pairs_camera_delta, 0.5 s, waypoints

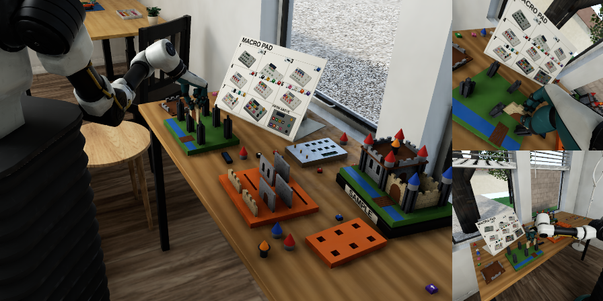R -105 -150 1440, 2 88 47, 88 -23 41, 1, tips 15 37 124, 23 55 125, 7 53 125, -10 43 56, -22 42 51. Base. Camera 728, 0 -87 -50

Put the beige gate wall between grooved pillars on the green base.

position x=-1 y=+7 z=+4 grip=-1 thumb thumb_x=+0 thumb_y=+11 thumb_z=-3 index index_x=-1 index_y=-5 index_z=-2 middle middle_x=-2 middle_y=-8 middle_z=-4 ring ring_x=+0 ring_y=+0 ring_z=+0 little little_x=+0 little_y=+0 little_z=+0 | base forward=+0 left=+0 turn_left=+0.0
